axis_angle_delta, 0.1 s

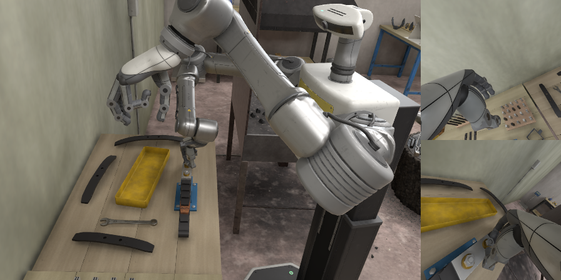R 456 -256 150, 0 1 -100, 26 -96 -1, 12, tips 16 31 123, 18 70 124, 7 47 80, -11 43 71. L 620 233 624, 0 0 -100, -100 0 0, 49, tips 13 -18 134, 25 -83 135, 6 -83 135, -11 -44 71. Base. Camera 623 850 939, -19 -83 -52, -98 19 5

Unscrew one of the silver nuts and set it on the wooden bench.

right position: 0.1 0.2 0.0; rotation: -0.02 0.01 -1.00 30.5; gripper: 1.2; thumb: 0.0 0.0 0.0; index: 0.0 0.0 0.0; middle: 0.0 0.0 0.0; ring: 0.0 0.0 0.0
left position: 0.1 0.2 -0.1; rotation: -0.81 0.58 -0.12 0.1; thumb: 0.0 0.0 0.0; index: 0.0 0.0 0.0; middle: 0.0 0.0 0.0; ring: 0.0 0.0 0.1
base: 0.0 0.0 0.0
